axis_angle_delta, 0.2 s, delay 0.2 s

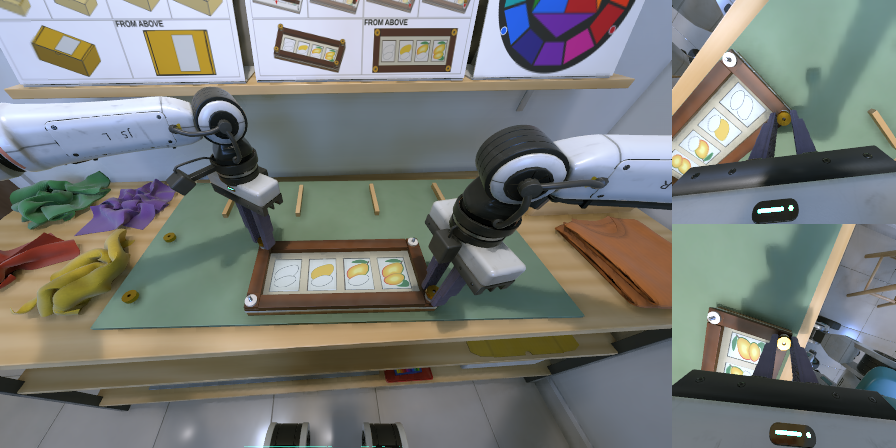R 348 -179 65, 0 0 -100, -98 -21 0, 23. L 470 160 67, 0 0 -100, 53 85 0, 25. Base. Head 0 46. Camera 151 0 442, 70 0 -72, 0 -100 0

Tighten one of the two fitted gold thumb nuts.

right position: 0.0 0.0 0.1; rotation: 0.00 0.00 -1.00 17.0; gripper: 0.0
left position: 0.0 0.0 -0.1; rotation: 0.00 0.00 -1.00 17.0; gripper: 1.5
base: 0.0 0.0 0.0
